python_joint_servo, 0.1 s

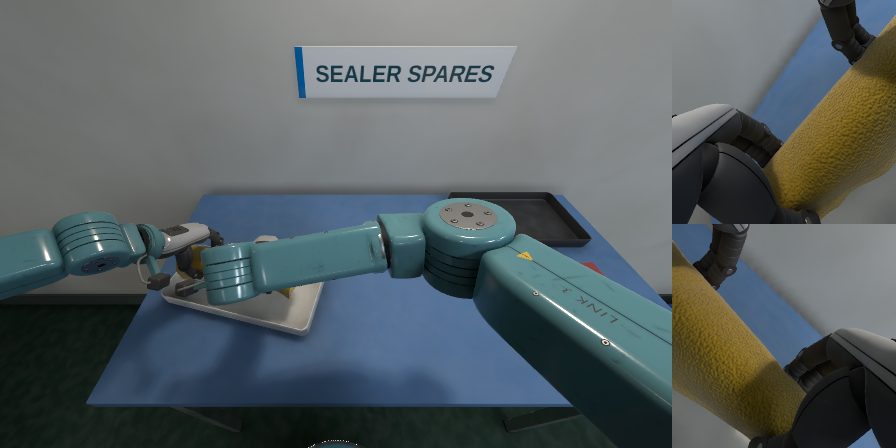R joints 83 -12 -98 85 36 -94 102, 454 135 887, 7 -2 -100, 100 -6 7, 44, tips 16 14 124, 21 74 125, 4 72 125. L joints 75 72 -86 119 48 -44 41, 485 279 887, 7 -1 -100, -93 37 -7, 44, tips 17 -16 124, 21 -76 125, 5 -74 126. Torso joints 290. Base. Head 0 46. Camera 156 0 1346, 70 0 -72, 0 -100 0
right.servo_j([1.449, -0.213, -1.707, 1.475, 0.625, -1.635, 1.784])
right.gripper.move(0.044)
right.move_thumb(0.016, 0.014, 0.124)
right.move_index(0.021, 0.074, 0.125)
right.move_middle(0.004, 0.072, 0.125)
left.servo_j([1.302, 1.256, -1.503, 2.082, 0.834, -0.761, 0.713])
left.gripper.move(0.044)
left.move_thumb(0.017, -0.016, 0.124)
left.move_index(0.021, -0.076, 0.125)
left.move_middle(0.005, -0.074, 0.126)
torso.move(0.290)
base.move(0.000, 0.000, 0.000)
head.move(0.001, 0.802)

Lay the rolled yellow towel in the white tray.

right.servo_j([1.401, -0.210, -1.688, 1.464, 0.575, -1.647, 1.765])
right.gripper.move(0.029)
right.move_thumb(0.016, 0.028, 0.122)
right.move_index(0.021, 0.065, 0.124)
right.move_middle(0.004, 0.066, 0.124)
left.servo_j([1.286, 1.247, -1.509, 2.067, 0.820, -0.740, 0.715])
left.gripper.move(0.029)
left.move_thumb(0.016, -0.030, 0.122)
left.move_index(0.021, -0.067, 0.123)
left.move_middle(0.005, -0.068, 0.124)
head.move(0.003, 0.802)
